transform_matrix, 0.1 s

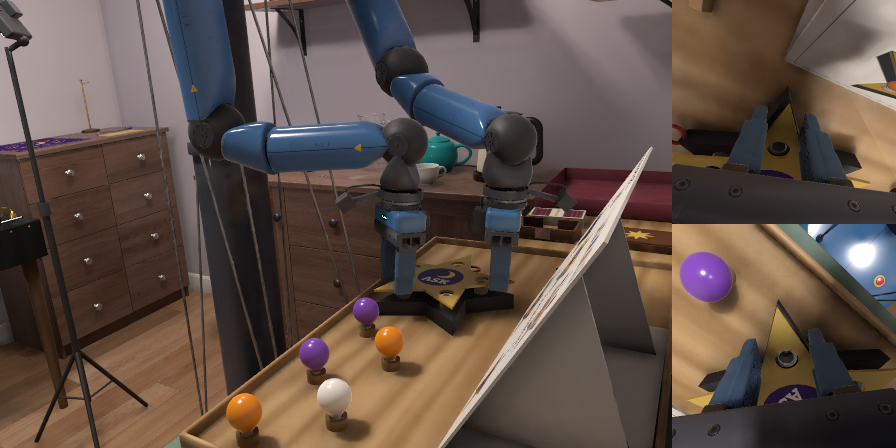R 381 -133 62, -6 -7 -100, -80 60 1, 46. L 519 -44 58, -5 -3 -100, 29 -96 1, 33. Base. Camera 821 -860 417, -58 76 -29, 81 59 -7
right matrix: -0.597 -0.800 -0.062 0.381 -0.797 0.600 -0.065 -0.133 0.089 0.011 -0.996 0.062; gripper: 0.046
left matrix: 0.955 0.291 -0.050 0.519 0.290 -0.957 -0.028 -0.044 -0.056 0.012 -0.998 0.058; gripper: 0.033
base: 0.000 0.000 0.000

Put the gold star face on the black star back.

right matrix: -0.597 -0.801 -0.049 0.384 -0.799 0.599 -0.057 -0.131 0.075 0.005 -0.997 0.061; gripper: 0.041
left matrix: 0.952 0.299 -0.062 0.517 0.298 -0.954 -0.032 -0.045 -0.069 0.012 -0.998 0.054; gripper: 0.027
